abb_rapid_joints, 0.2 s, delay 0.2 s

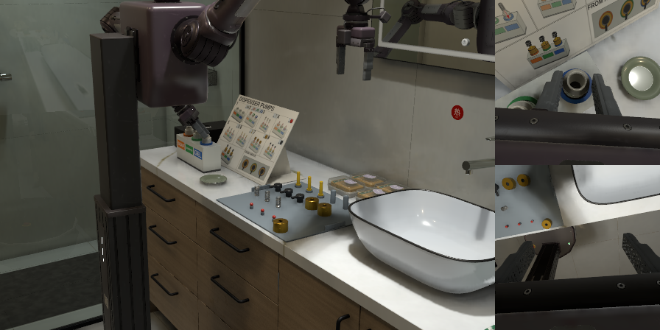R joints -22 139 31 102 -78 43 130, 460 -317 499, 0 0 -100, 0 -100 0, 110. L joints 70 99 -120 88 -6 28 -120, 375 534 147, 55 -33 -77, -50 -86 0, 36. Torso joints 885. Base. Camera -518 -1685 746, 42 86 -29, 90 -44 0
T_ROB_R: MoveAbsJ [-22.2,139.0,30.8,101.9,-77.5,42.9,129.9], vmax, fine, tool0;
T_ROB_R: g_MoveTo 110.0;
T_ROB_L: MoveAbsJ [69.9,98.7,-120.0,88.3,-6.1,27.8,-119.6], vmax, fine, tool0;
T_ROB_L: g_MoveTo 35.9;
Set_torso [884.9];
Set_base [0.0,0.0,0.0];

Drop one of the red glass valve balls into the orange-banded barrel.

T_ROB_R: MoveAbsJ [-22.0,138.9,30.7,102.0,-77.7,42.9,129.8], vmax, fine, tool0;
T_ROB_L: MoveAbsJ [71.2,102.9,-115.1,93.4,-14.3,25.0,-122.3], vmax, fine, tool0;
T_ROB_L: g_MoveTo 29.9;
